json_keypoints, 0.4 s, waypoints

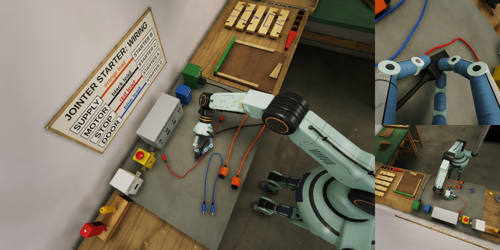R 564 82 63, -16 79 -59, 96 26 9, 17, tips 0 -20 146, 9 4 142, -13 14 146. Base. Camera 415 275 908, 29 -31 -91, -87 -48 -11
{"arm": {"points": [583.1, -13.1, 132.8, 545.9, 77.3, 60.8, 581.4, 87.1, 64.3], "thumb": [0.0, -20.3, 146.1], "index": [9.3, 3.5, 142.4], "middle": [-13.2, 14.1, 145.8]}, "base": [0.0, 0.0, 0.000]}

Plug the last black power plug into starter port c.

{"arm": {"points": [577.8, -22.0, 158.0, 574.7, 63.9, 73.5, 595.9, 67.2, 79.0], "thumb": [0.0, -5.8, 139.6], "index": [0.9, -0.1, 138.0], "middle": [3.8, -2.6, 133.8]}, "base": [-0.1, 0.0, 0.000]}
